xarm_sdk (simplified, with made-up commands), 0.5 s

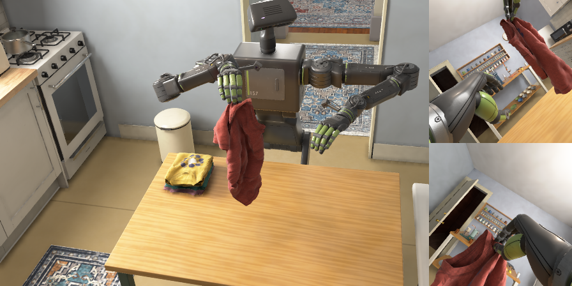R 573 28 561, 80 29 -53, 49 19 85, 0, tips 15 35 124, 20 48 125, 4 49 126, -12 47 122, -28 49 109. L 466 268 331, 63 -30 -71, -65 28 -70, 50, tips 15 -14 124, 21 -79 125, 4 -80 125, -12 -80 121, -27 -81 109. Base. Camera 1893 431 1352, -77 -29 -56, -29 95 -9
right.set_servo_cartesian([573.3, 27.6, 561.3, 121.9, 0.4, 110.2])
right.set_gripper_position(0)
right.move_thumb(15.0, 35.1, 123.6)
right.move_index(20.1, 48.0, 124.7)
right.move_middle(4.5, 49.0, 125.7)
right.move_ring(-12.0, 47.3, 121.8)
right.move_little(-27.5, 49.0, 109.5)
left.set_servo_cartesian([465.7, 268.1, 330.9, -135.3, -1.1, -114.4])
left.set_gripper_position(441)
left.move_thumb(15.2, -14.5, 124.2)
left.move_index(21.1, -79.0, 125.4)
left.move_middle(4.0, -79.5, 125.4)
left.move_ring(-12.4, -79.9, 121.3)
left.move_little(-27.3, -81.4, 109.4)
base.move(0.0, 0.0, 0.0)

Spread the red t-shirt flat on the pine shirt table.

right.set_servo_cartesian([573.2, 26.6, 560.7, 121.9, 0.4, 110.3])
right.move_thumb(17.9, 61.4, 112.6)
right.move_index(19.3, 32.2, 116.9)
right.move_middle(4.9, 40.4, 121.0)
right.move_ring(-12.5, 47.4, 121.7)
right.move_little(-27.1, 49.6, 109.3)
left.set_servo_cartesian([465.8, 268.5, 330.6, -135.4, -1.1, -114.4])
left.set_gripper_position(442)
left.move_thumb(15.2, -14.3, 124.2)
left.move_ring(-12.4, -80.0, 121.3)
left.move_little(-27.2, -81.6, 109.3)
base.move(0.0, -0.2, 0.0)
